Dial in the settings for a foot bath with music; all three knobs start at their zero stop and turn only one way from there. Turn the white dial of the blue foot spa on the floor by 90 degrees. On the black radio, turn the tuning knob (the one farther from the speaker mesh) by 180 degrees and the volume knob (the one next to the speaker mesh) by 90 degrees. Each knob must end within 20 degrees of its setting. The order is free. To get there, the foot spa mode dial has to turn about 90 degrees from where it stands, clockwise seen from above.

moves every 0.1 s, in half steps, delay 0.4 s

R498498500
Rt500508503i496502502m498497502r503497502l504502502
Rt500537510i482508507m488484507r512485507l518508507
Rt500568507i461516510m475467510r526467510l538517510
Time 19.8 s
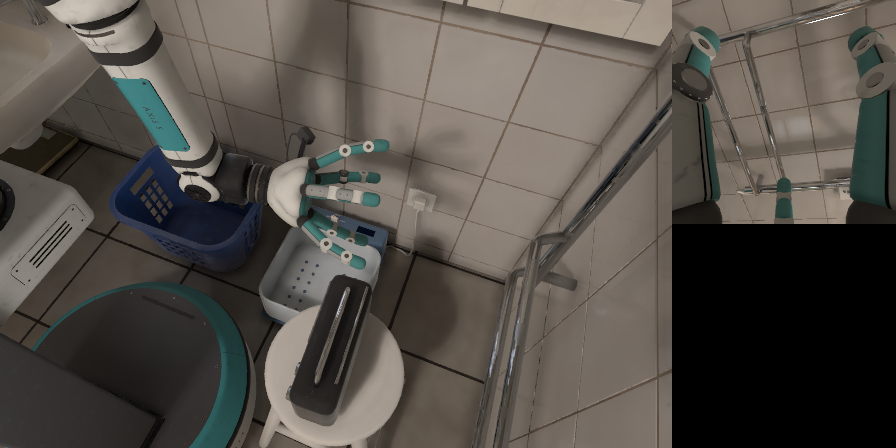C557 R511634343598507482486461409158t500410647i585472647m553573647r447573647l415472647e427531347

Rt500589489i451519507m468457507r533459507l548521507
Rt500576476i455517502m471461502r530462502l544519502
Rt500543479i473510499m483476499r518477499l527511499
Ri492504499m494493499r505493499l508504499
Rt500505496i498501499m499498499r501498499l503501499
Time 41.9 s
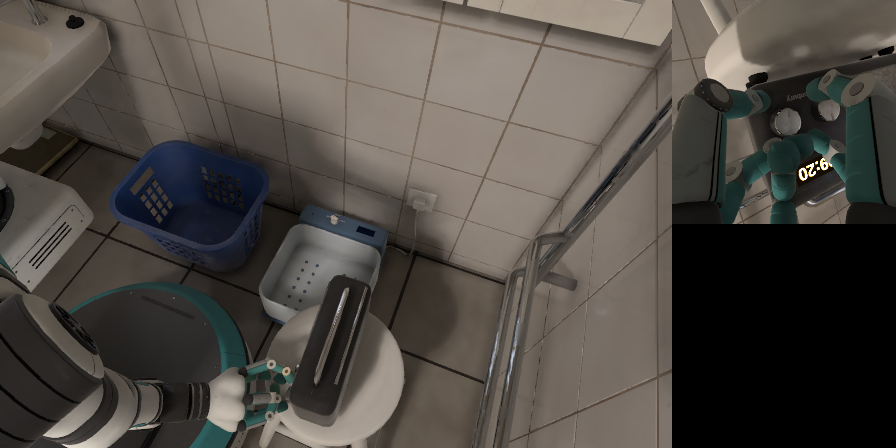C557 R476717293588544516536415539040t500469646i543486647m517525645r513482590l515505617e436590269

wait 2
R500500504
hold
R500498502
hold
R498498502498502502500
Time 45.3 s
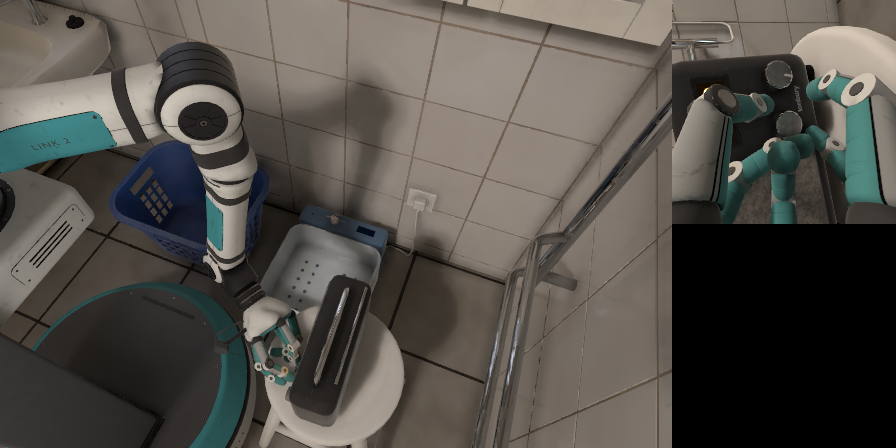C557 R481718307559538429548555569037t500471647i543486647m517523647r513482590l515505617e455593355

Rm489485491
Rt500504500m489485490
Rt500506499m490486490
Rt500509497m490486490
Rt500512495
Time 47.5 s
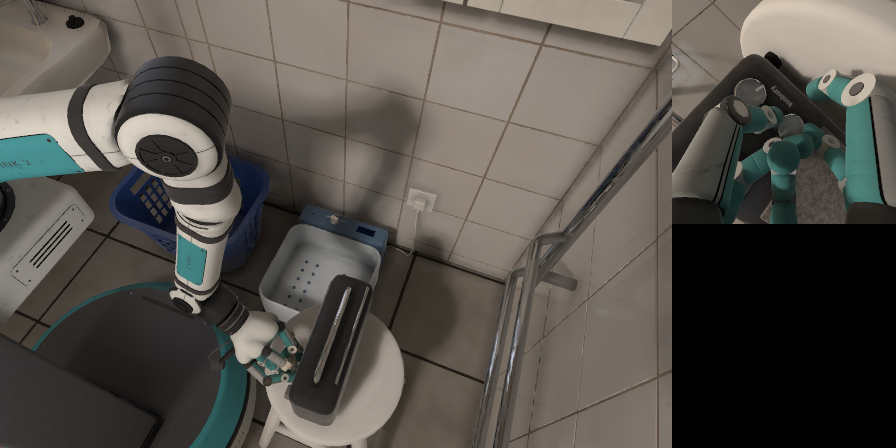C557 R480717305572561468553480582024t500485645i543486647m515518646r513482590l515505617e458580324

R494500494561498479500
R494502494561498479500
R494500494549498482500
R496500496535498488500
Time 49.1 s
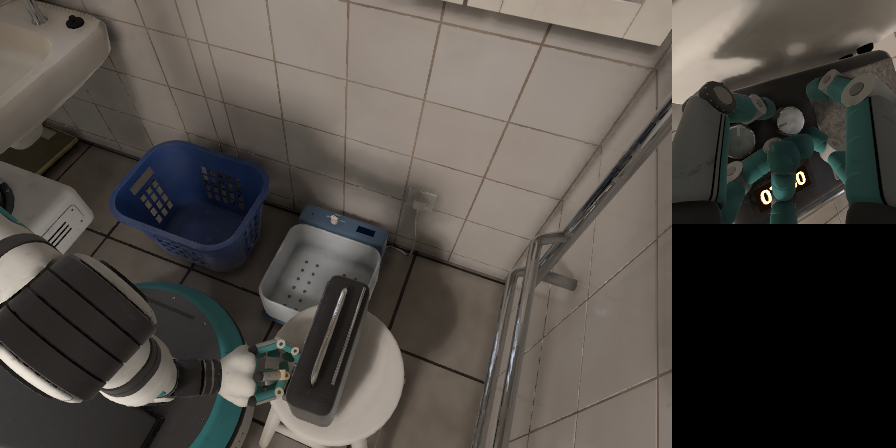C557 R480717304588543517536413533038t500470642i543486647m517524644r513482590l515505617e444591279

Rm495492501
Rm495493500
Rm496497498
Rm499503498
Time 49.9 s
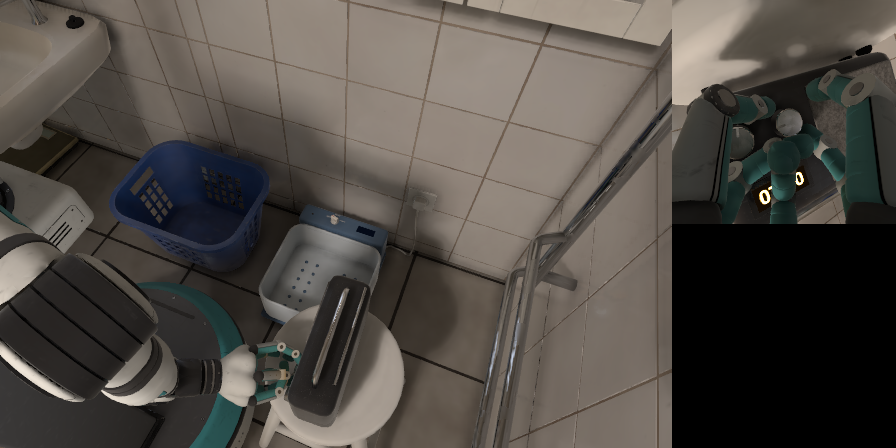C557 R480717304588544517536413534031t500473645i543486647m512518646r513482590l515505617e444591280

R500498502t500499501
hold
Rt500499500
hold
R488498501492500502500
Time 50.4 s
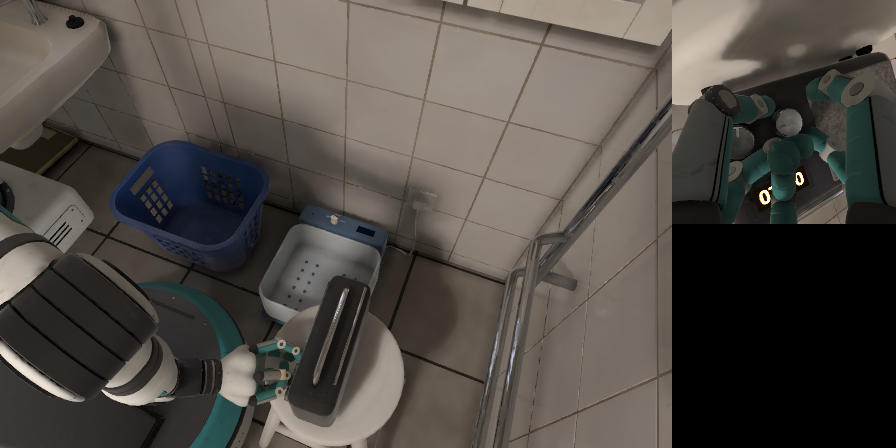C557 R480717304588544517536413534036t500473646i543486647m517523646r513482590l515505617e444591280

R470498502478498507500
R466496498459498512500
R478494491441500519500
R491494486429500522500
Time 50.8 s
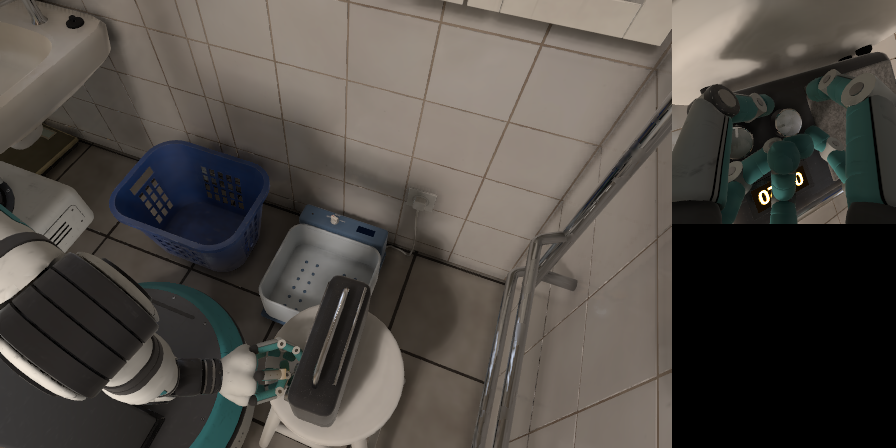C557 R479717304588544516537414536037t500472646i543486647m517523646r513482590l515505617e445591280

R495496484425498524500
R495496484423500524500
R495498486423500524500
R505498484433500521500
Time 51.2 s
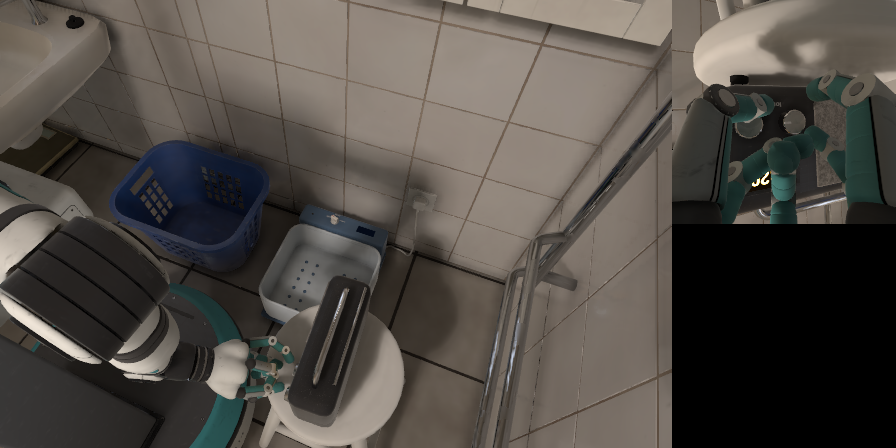C557 R474717301581558496546440566037t500472646i543486647m517523646r513482590l515505617e450584291

R521500483449500515500
R525500485468502508500
R514498493486502503500
hold
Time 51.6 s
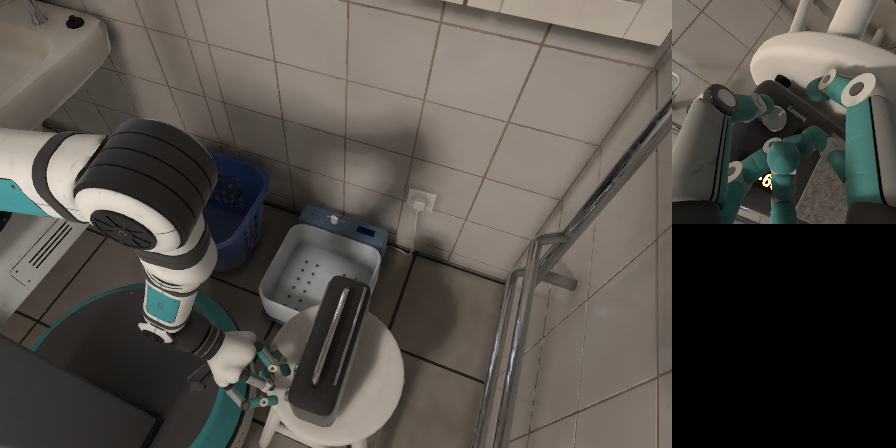C557 R473717297571561465550491586037t500471646i543486647m517523646r513482590l515505617e457582314

hold
Rm499500500
Rt500512500m494493501
Rm490487493
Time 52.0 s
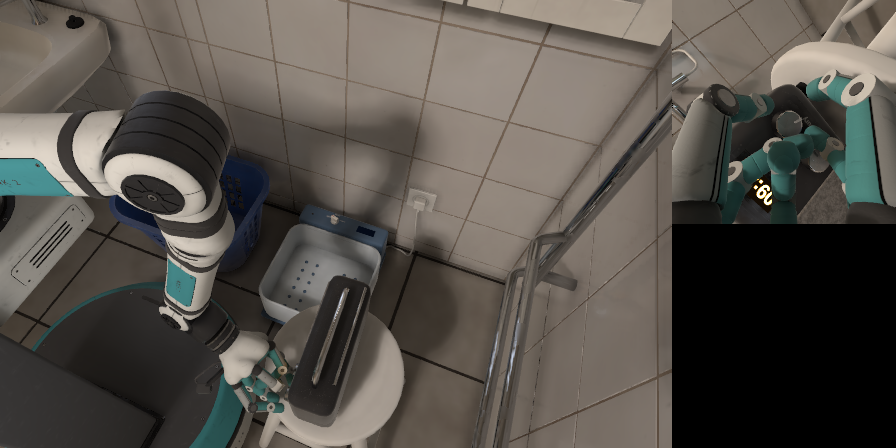C557 R476717295568558456551506586037t500472646i543486647m517523646r513482590l515505617e458582320

Rm489485491
Rt500504500m489485490
Rt500506499m490485490
Rt500510497m491485490
Rt500513495
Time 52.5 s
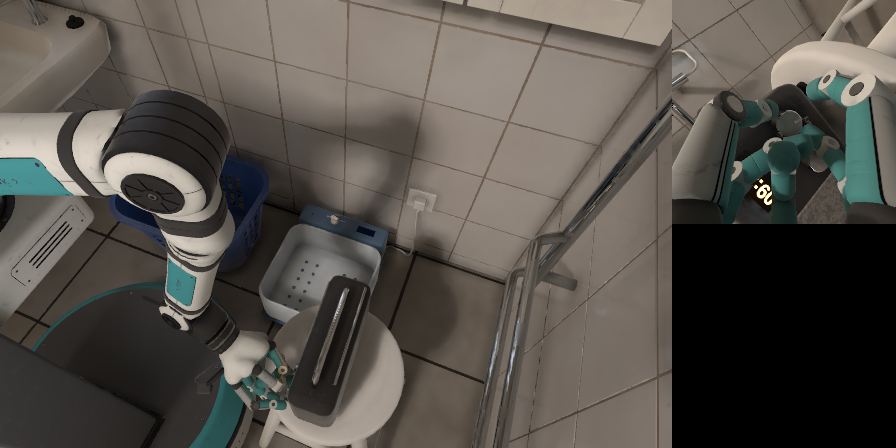C557 R476717295568558456551506586025t500481647i543486647m512517645r513482590l515505617e458582320

Rt500516492
Rt500518490
R500498500t500519487
hold
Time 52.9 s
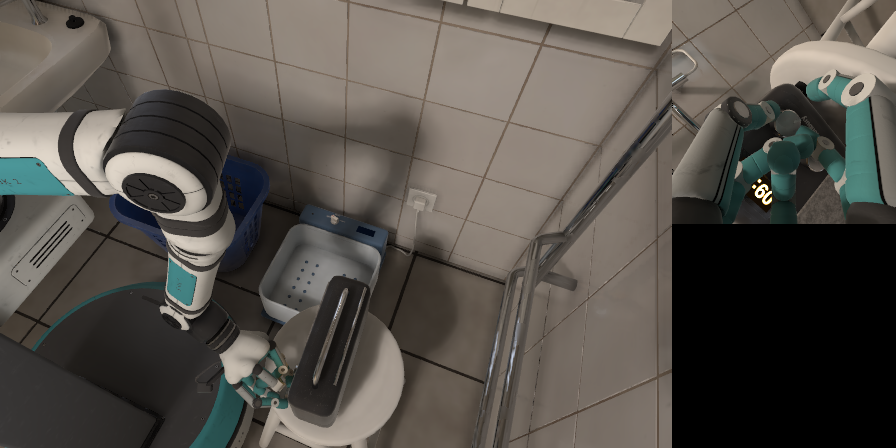C557 R476717295568558456551506586024t500481649i543486647m509516644r513482590l515505617e458582320

hold
hold
R502498504478500507500
R502500508457500514500
R501500510449500515500
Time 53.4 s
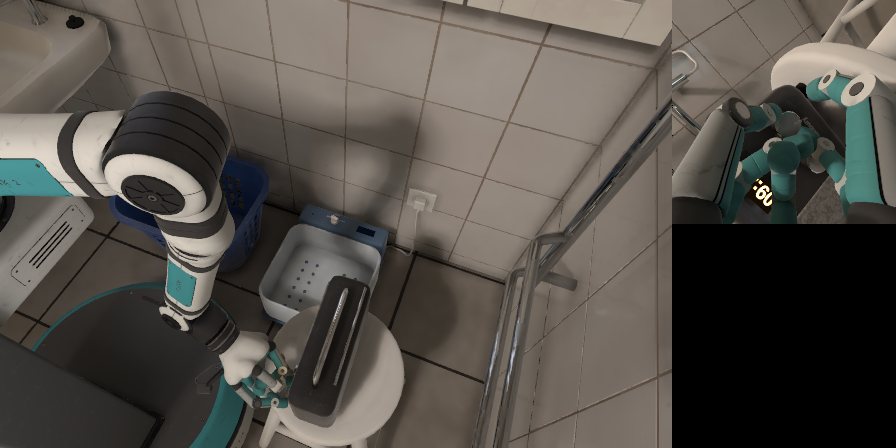C557 R476717294568558456551506586023t500483647i543486647m509517644r513482590l515505617e458582320

R502500508451502514500t500502500
R500500506470502508500
Rt500504500
Rt500508497
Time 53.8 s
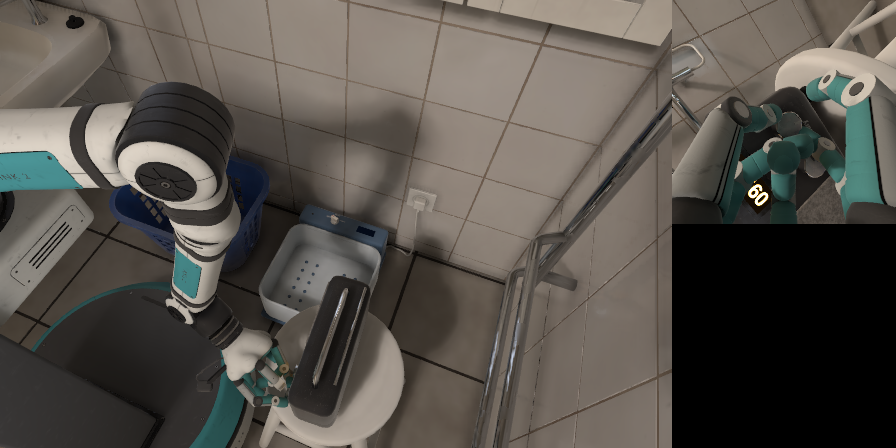C557 R476717295565552445550526583023t500483647i543486647m510517644r513482590l515505617e459586332

R498498500500500500500t500512495
Rt500499497m502501498
Rt500489497m505507499
Rt500489497m505507499
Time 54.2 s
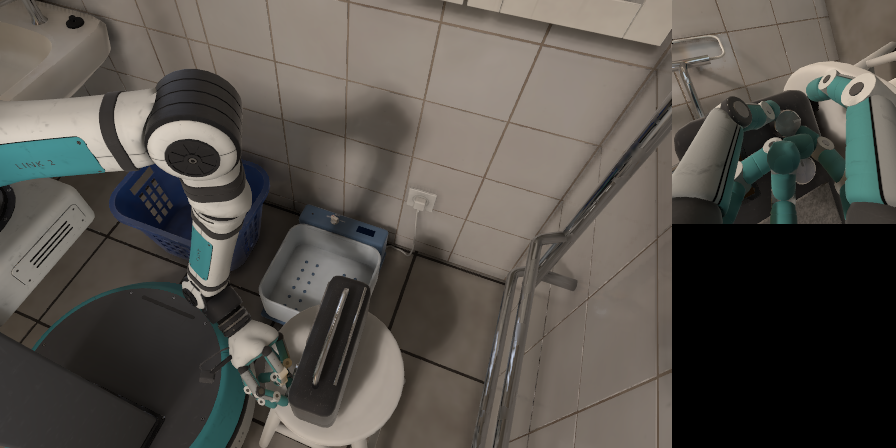C557 R477718295562545435548543576024t500480649i543486647m509516644r513482590l515505617e459590338

Rt500484499m505507499
Rt500495501m505506502
Rt500501501m503502503
Rt500506501m501499503
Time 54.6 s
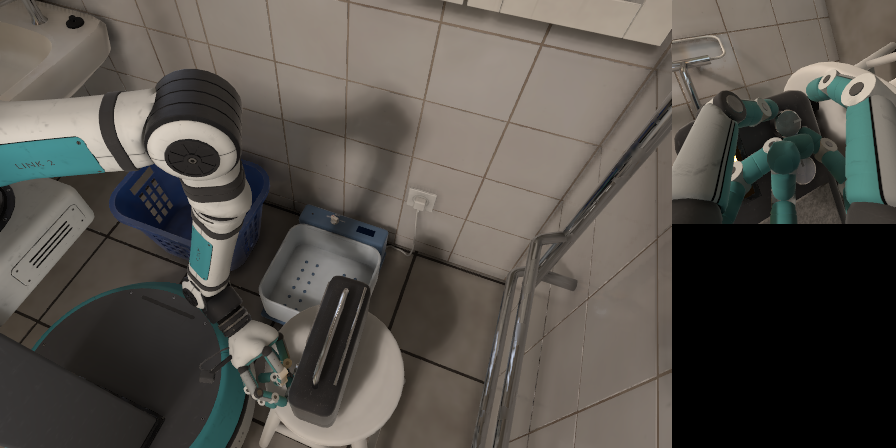C557 R476717295562545435548543576033t500472646i543486647m513521642r513482590l515505617e459590338

Rm500498502
hold
Rm500499501
hold
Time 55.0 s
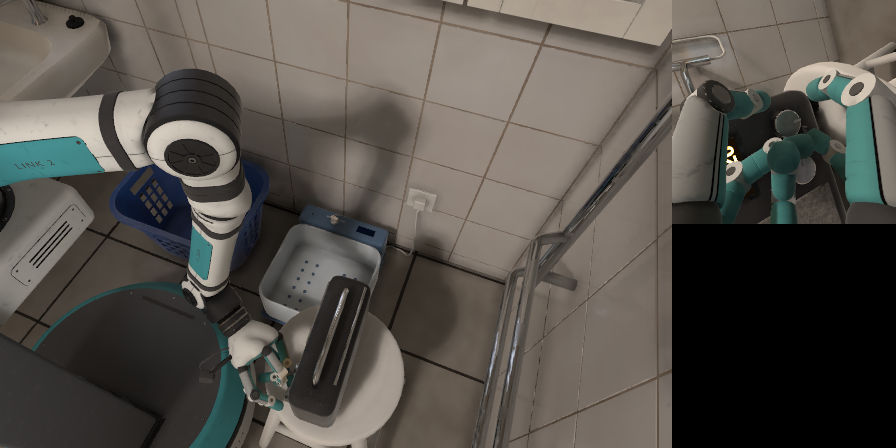C557 R476717295562545435548543576039t500469647i543486647m517525645r513482590l515505617e459590338

hold
R479494519502496502500
R462490544506492504500
R464484572510486508500
R475482593515480511500
R489482604517476513500
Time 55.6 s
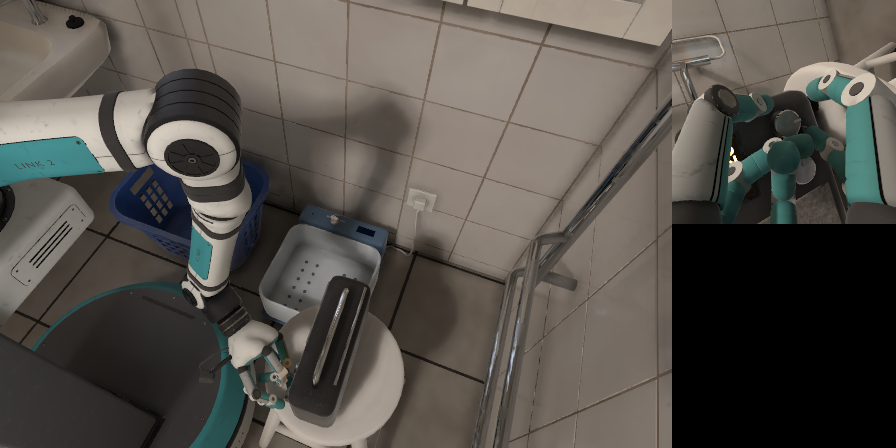C557 R475717297562546436547543577037t500471647i543486647m517523646r513482590l515505617e458589340

R499484606519476513500
R509486607521476511500
R515488605521476511500
R517490605519478511500
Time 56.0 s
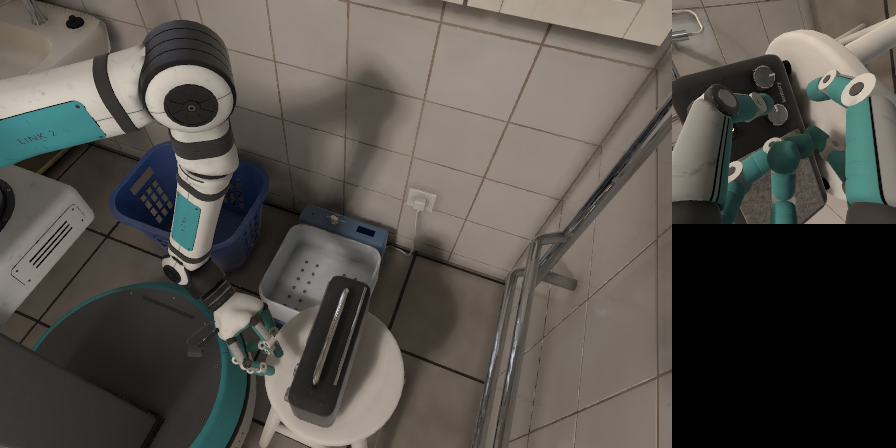C557 R470714316566556450533538587037t500471647i543486647m517523646r513482590l515505617e454581356

R519490601519478511500
R517488591518480509500
R512488577514484509500
R507492560512486507500
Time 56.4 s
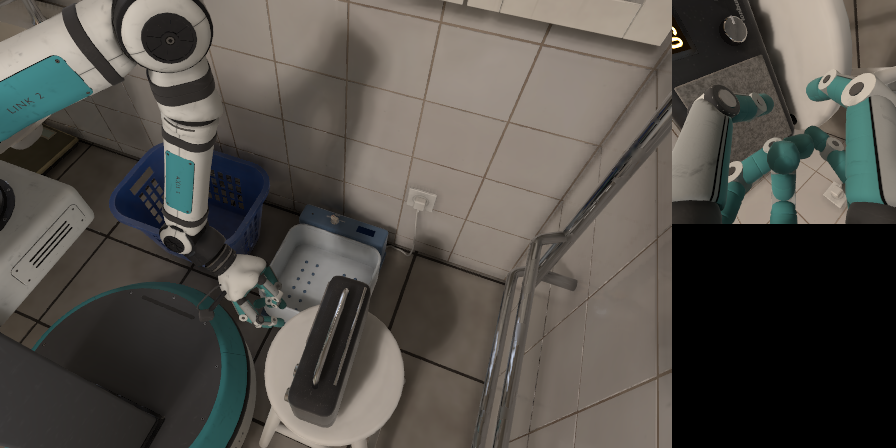C557 R472712340568568471515526595037t500471647i543486647m517523646r513482590l515505617e446570366

R504494544510490505500
R501496524506494504500
hold
hold
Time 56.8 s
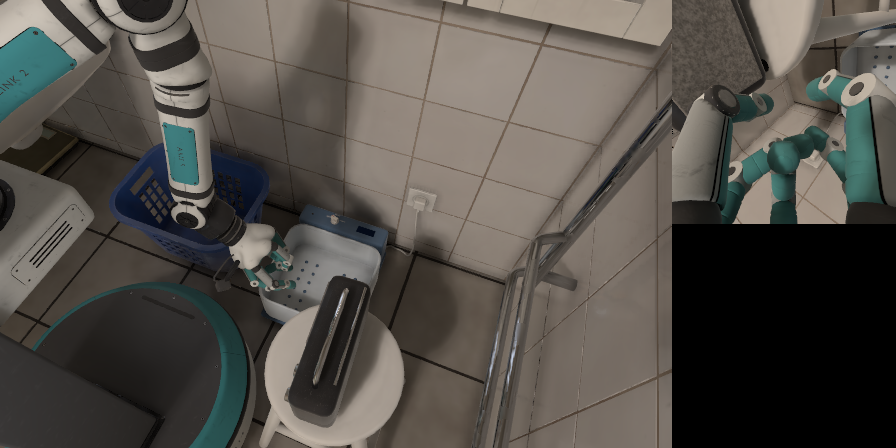C557 R475710358566574487501517599037t500471647i543486647m517523646r513482590l515505617e441563370

hold
hold
hold
hold
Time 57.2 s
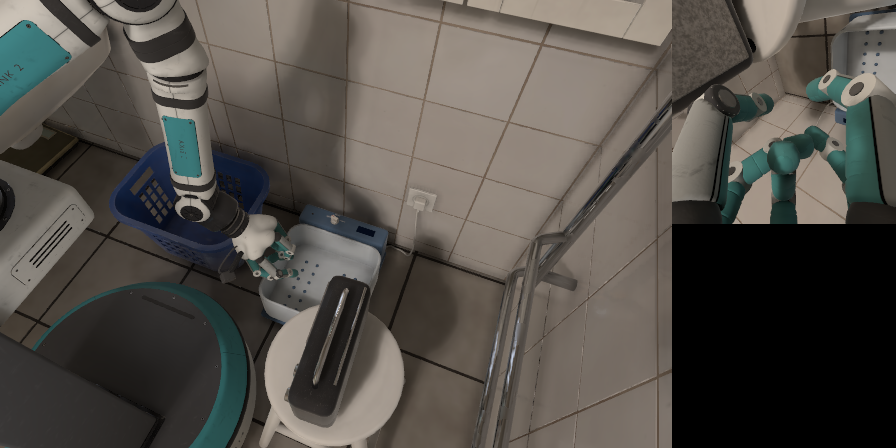C557 R475710361565575490498514599037t500471647i543486647m517523646r513482590l515505617e440561371

R498498498
hold
R500498498
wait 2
Rt500497501i502499501m502502502r499502509l500500502
Rt500483504i512496503m510514505r491513533l481494520
Rt500463505i527491503m523532505r464549559l442481535
Rt500453500i536489499m530542499r444578551l419473526
Rt500460496i530490497m526536495r444577524l423474509
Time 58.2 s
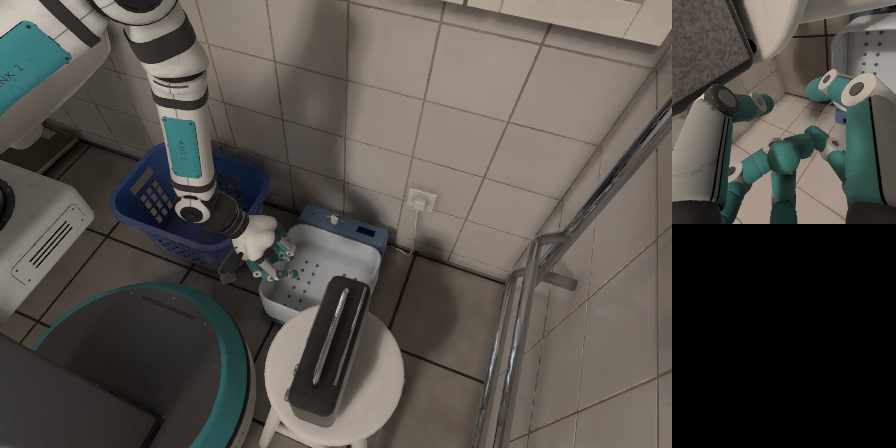C557 R475710361565575490498514599037t500471647i543486647m517523646r513482591l515505617e441561370

Rt500475494i518494496r463551499l449483495
hold
hold
hold
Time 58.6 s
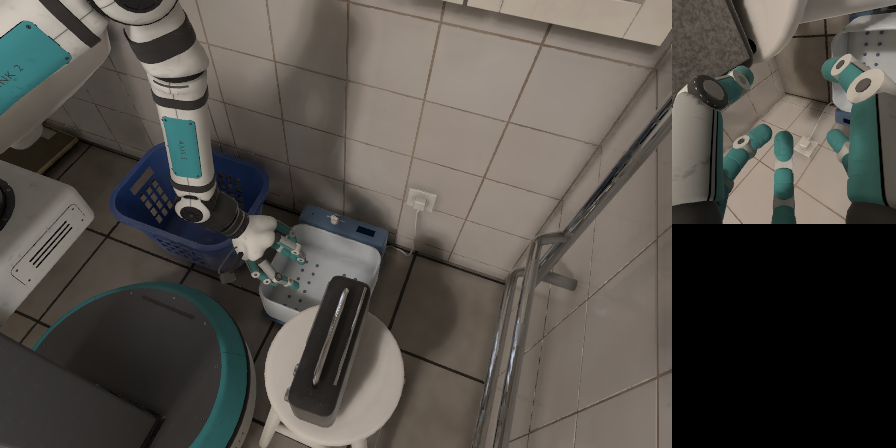C557 R475710361565575490498514599111t500428651i574476650m542559651r473537652l451485653e441561370

hold
hold
R506502532504494502500t500508500i497501500m498497500r502498500l504501500
R513508567510488506500t500511500i493502500m496494500r504495500l507502500
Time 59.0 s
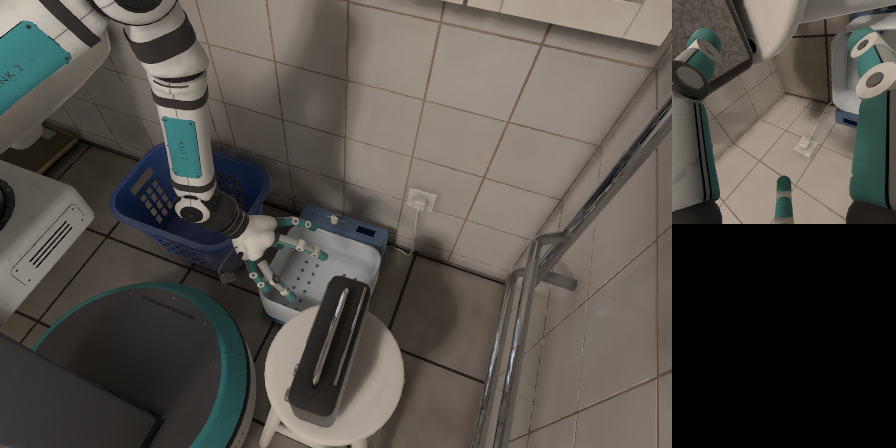C557 R475710361565575490498514599158t500411646i585472647m553573647r448572647l416473647e441561370

R517510593516484509500t500512500i491503500m494492500r505493500l509503500
R519508605517480511500t500509500i490503500m494492499r506492499l509503500
R518506613515478513500t500506500i490503500m494492499r506492499l510503500
R516506615515476513500t500504500i490503500m494492500r506491500l510503500
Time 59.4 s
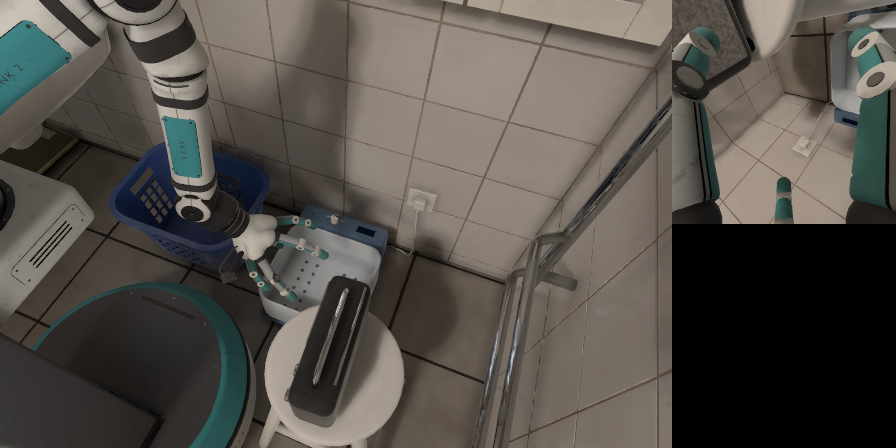C557 R476711366564576494495512599157t500415647i584473647m551571647r449571647l418473647e439561372

R512504615515476513500t500504500i490504500m494492500r506491500l511504500
R510502615513476515500t500505500i490504500m494491500r506491500l511504500
R512500617511476517500t500506500i489504500m493491500r507491500l511504500
R512500617507476516500t500507500i489503500m493491500r507491500l511503500
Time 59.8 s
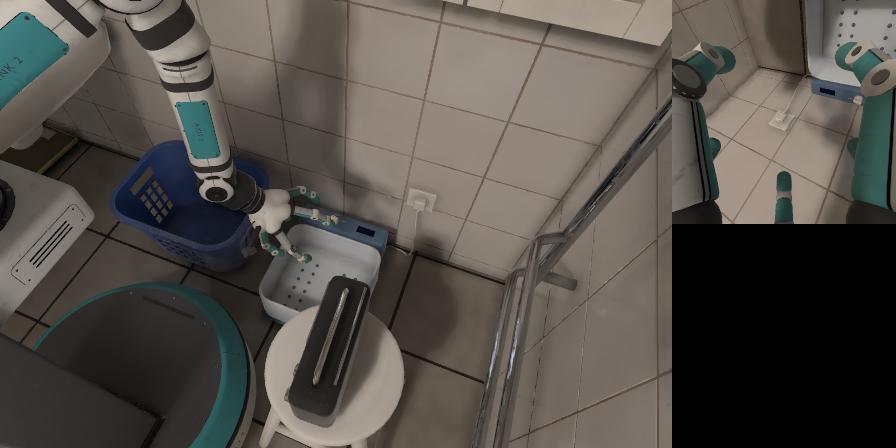C557 R480713390557581512480500598131t500427647i571477647m543560647r457560646l430477647e436561377

R516500615501478516500t500508500i489503500m493491500r507491500l511503500
R520498613497478516500t500508500i489503500m493491500r507491500l511503500
R523496601491484514500t500509500i489504500m493490500r507491500l511504500
R522496587487490511500t500509500i489504500m493490500r507490500l511504500
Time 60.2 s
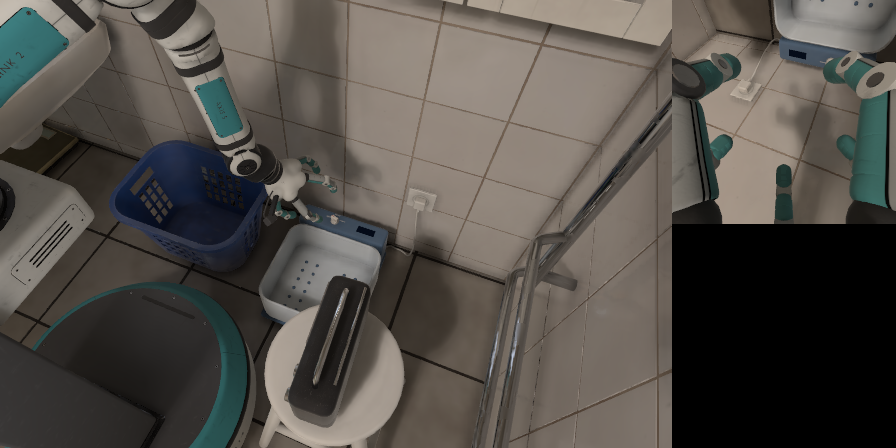C557 R483714416544585528464488593110t500433647i558481647m536550647r464549647l443482647e434563382

R512496571490492509500t500509500i489504500m493490500r507490500l511504500
R503496554492494506500t500510500i489504500m493490500r507490500l511504500
R498496530496496504500t500510500i489504500m494491500r507491500l511504500
Rt500511500i494502500m497495500r503496500l505502500
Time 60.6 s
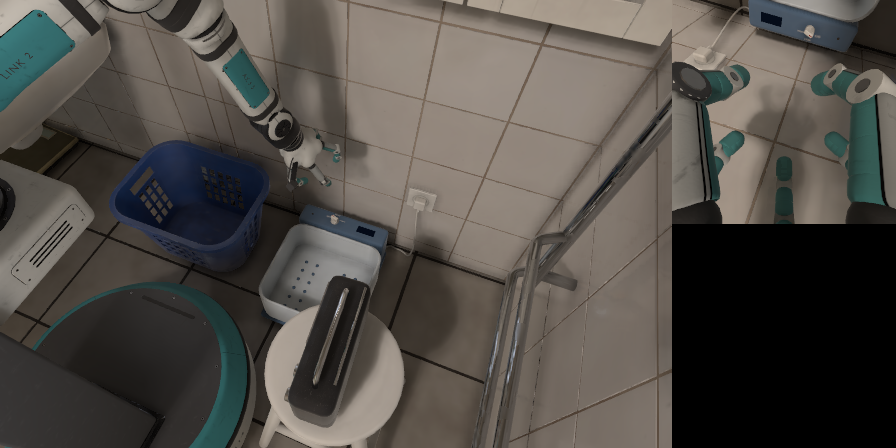C557 R487715439531591529453488587084t500444647i545485647m528539647r472539647l456486647e432570387

R500496498500500500500t500511500i494502500m497495500r503495500l505502500
Rt500511500i496501500m497496500r502496500
Rt500503499i497501499m498498499r501498499l503501499
Rt500509497i484505494m490487494r509487494l515504494
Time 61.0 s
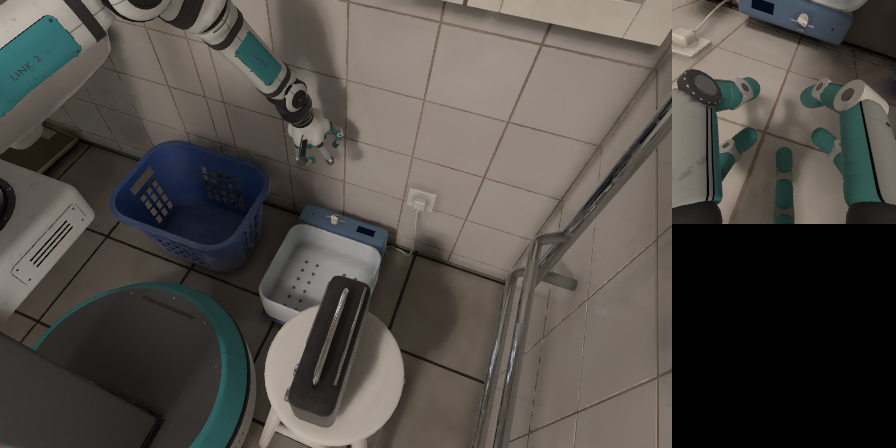C557 R488714449525594525450491586058t500456647i532490647m520527647r481527647l469490647e430573390

Rt500502500i499500500m500499500r501499500l501500500
R498504498t500503501
R498512498t500501500i501500500m501501500r500501500l499500500e500516500
R500522500t500501501i503499501m502503501r498503501l497499501e500528500
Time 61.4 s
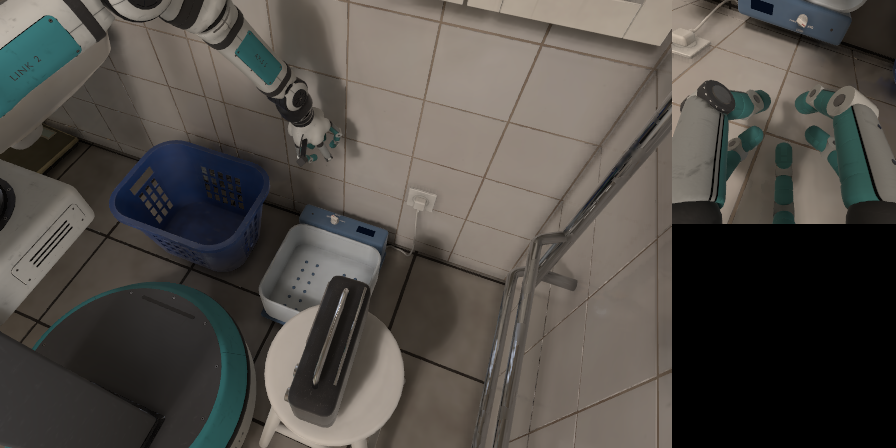C557 R488714449526593525450491586044t500467646i527491646m517523646r483523646l473492646e430573390

R500532500e500536500
R500538500e500542502
R498548498e502550502
R500548498e502550502
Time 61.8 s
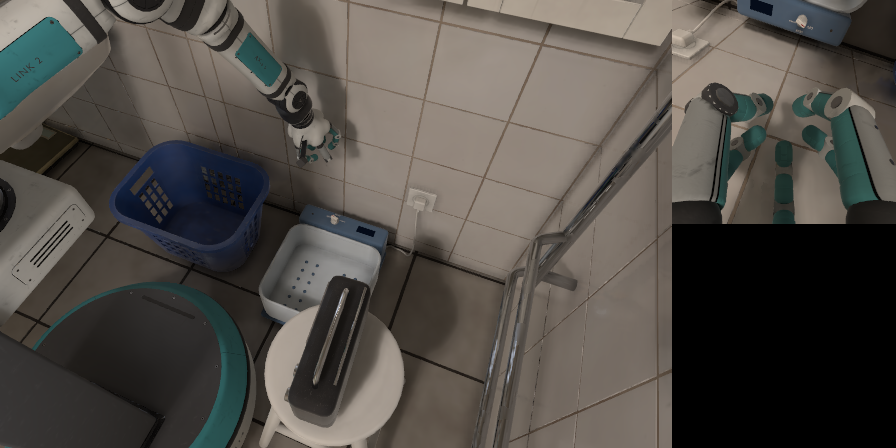C557 R488717448526593525450491586037t500471646i524492646m515520645r485521645l476492645e430576390

R500542500e502546502
R500536500e500538500
R498532498e500536500
R500536498e500538500
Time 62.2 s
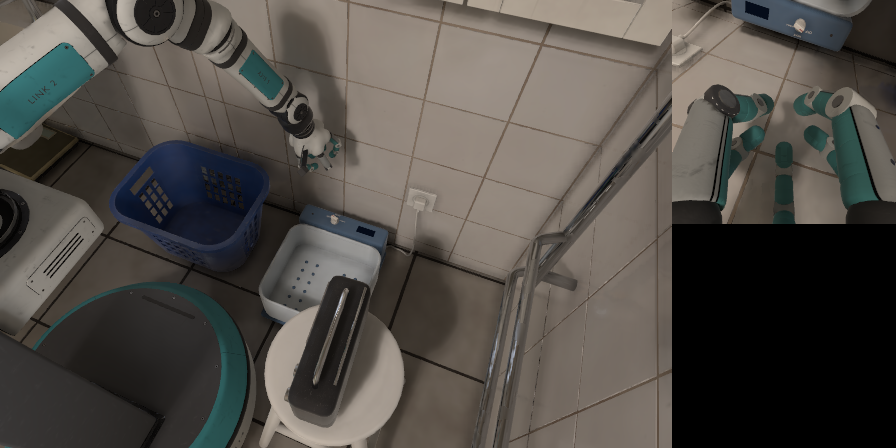C557 R488726449525594525450491586041t500471647i527491647m517523647r483523646l473491647e431586390

R500532500e500536500
R500532500e500536500
R500532498e500536500
R498536498e500538500
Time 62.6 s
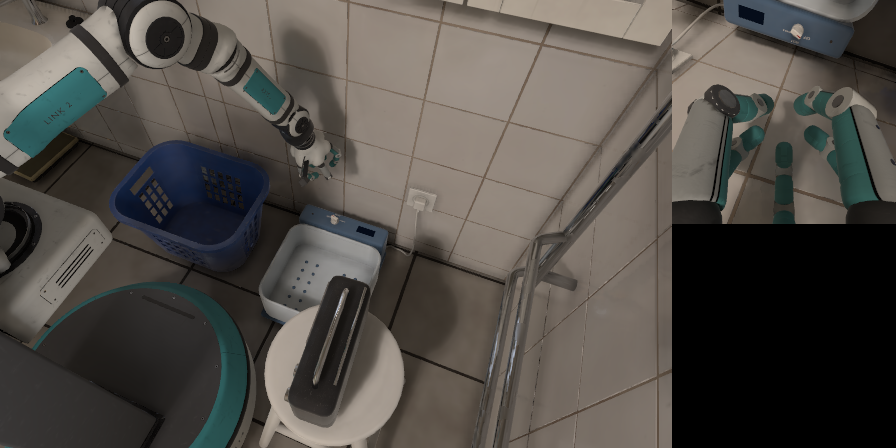C557 R488735449526593525450491586041t500471647i527491647m517523647r483523646l473491647e431594391

R498534500e500538500
R500534500e500538500
R500534498e500538500
R500536498e500540500
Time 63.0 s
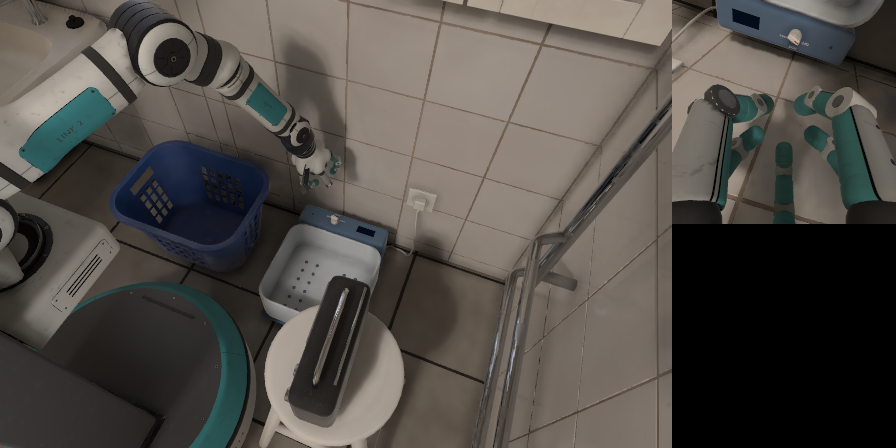C557 R488743448526593525450491586041t500471647i527491647m517523647r483523646l473491647e431602390

R500538500e500542500
R500538500e500542500
R498540500e500542500
R500538500e500540500
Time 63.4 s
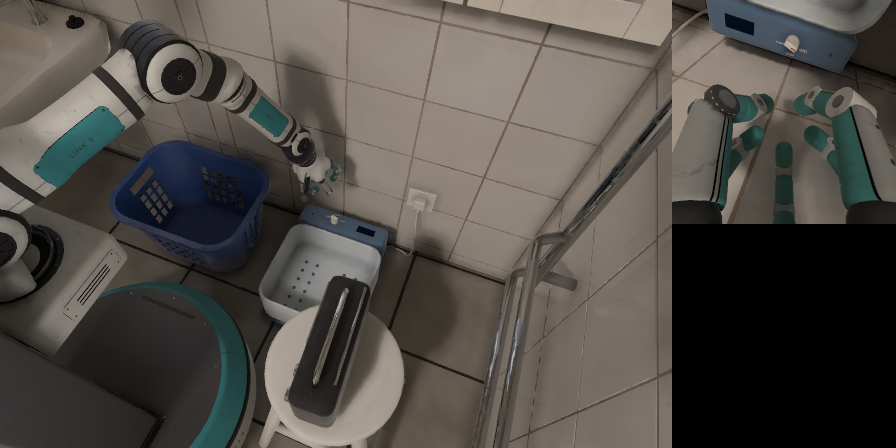C557 R488751448526593525450491586041t500471647i527491647m517523647r483523646l473491647e431610390

R500534498e500536500
R500532498e500534500
R500530500e500534500
R500530500e500534500
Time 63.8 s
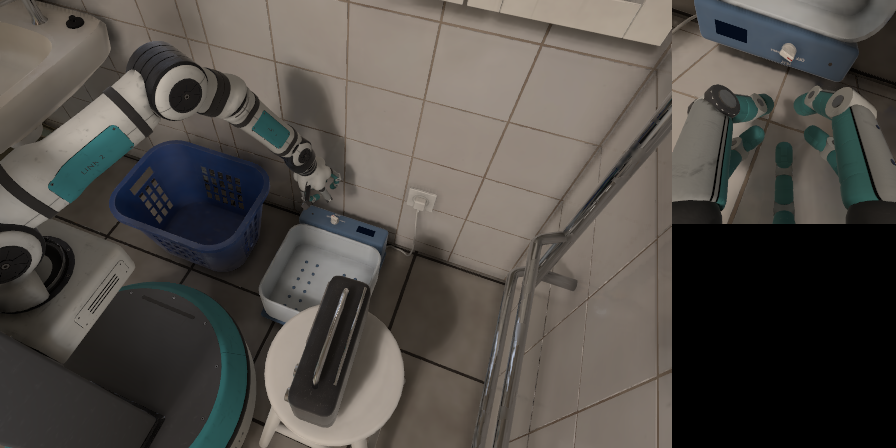C557 R488760449526593525450491586041t500471647i527491647m517523647r483523646l473491647e431619391

R500528500e498532500
R498522500e498528498
R498512498e498518498
R500502498
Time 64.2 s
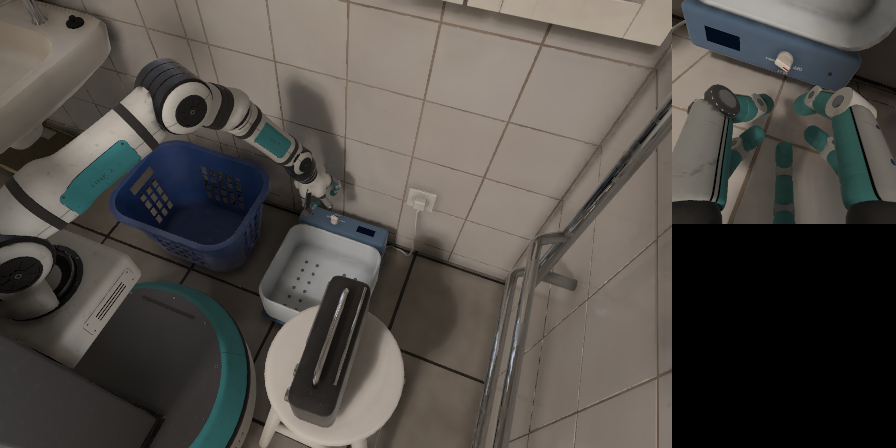C557 R488767449526593525450491586041t500471647i527491647m517523647r483523646l473491647e431627390

R502498500
hold
hold
hold
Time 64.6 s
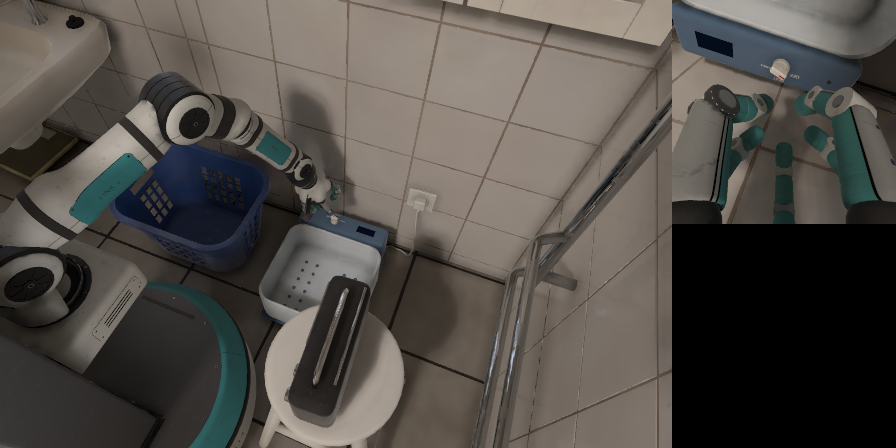C557 R488772448526593525450491586041t500471647i527491647m517523647r483523646l473491647e430630390

R506520500498500502500
R514540501494500506500
R522558501492500508500
R526564503492498508500
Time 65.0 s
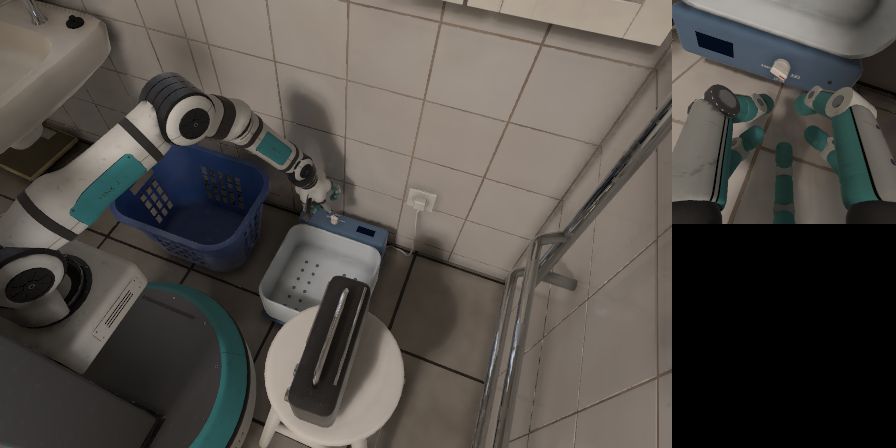C557 R488772449526593525450491586041t500471647i527491647m517523647r483523646l473491647e430630390

R524566503492498510500
R522562503492500510500
R518554505494500508500
R512544507494500506500
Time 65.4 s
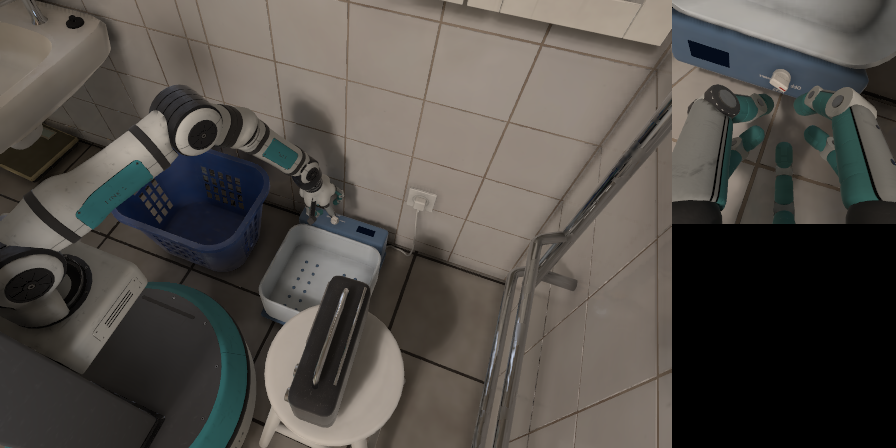C557 R491782449521596520450493587041t500471647i527491647m517523647r483523646l473491647e433645391

R508532504496500504500
R504522504498500502500
R502510502
R500502500500500500500
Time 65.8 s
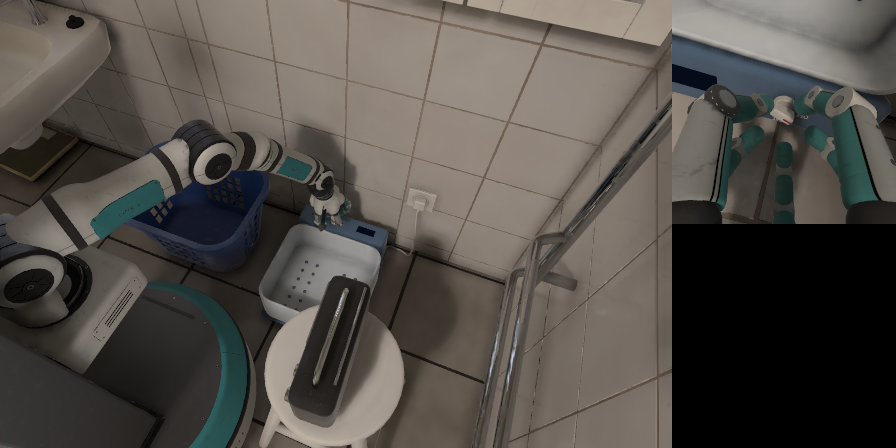C557 R496795450514598514450495587041t500471647i527491647m517523647r483523646l473491647e434664390

hold
hold
Rt500503500i498500500m499499500r501499500l502500500
Rt500506500i495501500m497496500r503496500l505502500
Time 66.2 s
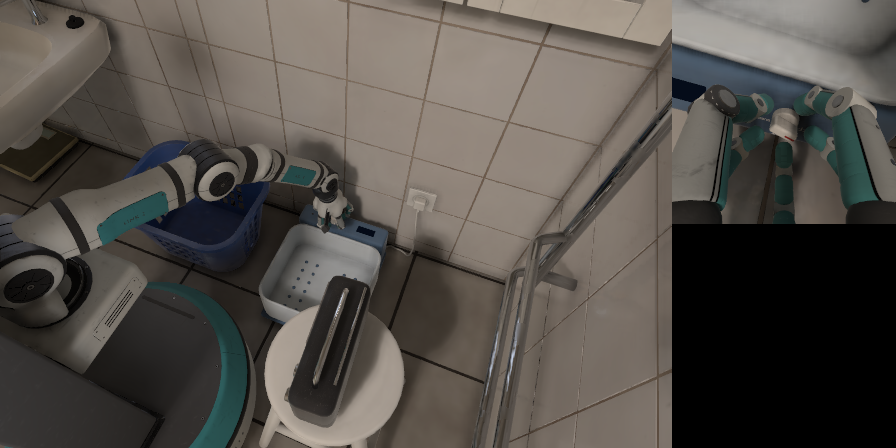C557 R496799450513598512450496587041t500471647i527491647m517523647r483523646l473491647e434670390

Rt500509500i492503500m495493500r505493500l508503500
Rt500510500i490503500m493491500r506491500l510503500
Rt500506500i495502500m497496500r504494500l505502500
Rt500501499i494502499m499500499r503495499l506502499
Rt500508496i491503496m493491495r505493496l509503496
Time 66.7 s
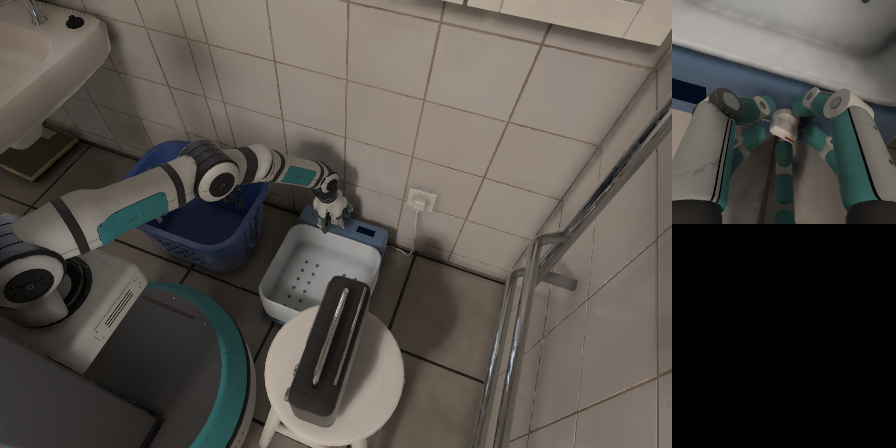C557 R496799450513598512450496587032t500477647i523492647m515520647r486520647l477493647e434670390

Rt500521488i476508484m483477483r514481484l524507484
Rt500529481i466511472m477467471r521472473l533510472
Rt500523485i474509480m481472477r517479480l527508479
R500496500500502500500t500523486m482473479r517479481l525507481
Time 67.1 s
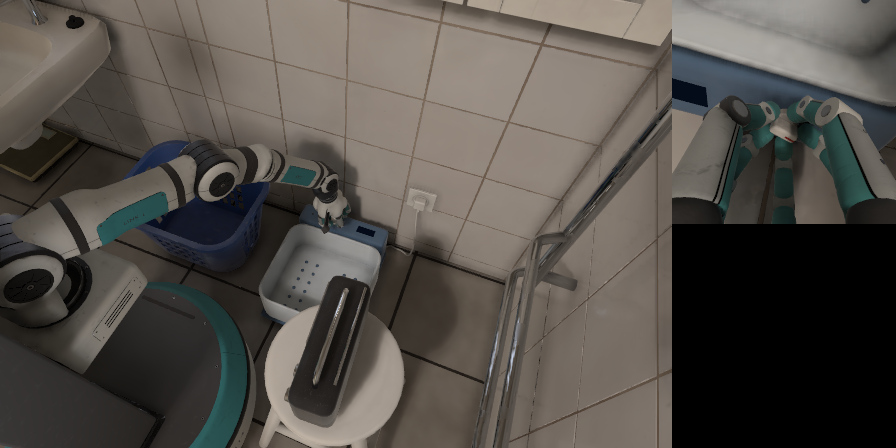C557 R496799450513598512450496587022t500481647i516495647m512517647r490513646l484495647e434670390

R500496500502516502500i474508481m483473479r518480481l525507482
R500498500506534502500t500522486i475507482
R502498500508558504500
R502496502510576508500
